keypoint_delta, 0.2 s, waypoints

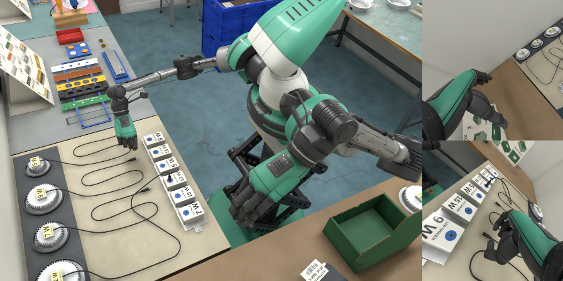R -269 1025 939, -3 100 -1, 41 0 -91, 14, tips 17 26 106, 17 68 107, 6 44 74, -10 40 66, -22 39 60. L 125 583 395, 0 100 0, 90 0 43, 96, tips 15 12 123, 21 -106 124, 4 -106 125, -13 -107 122, -28 -104 102. Base. Camera 1089, 3 72 69, 100 -5 0

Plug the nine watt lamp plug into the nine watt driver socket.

R495530499508500500506500509t499500500m500500500r500499499l500500500 L500500500 B500500500
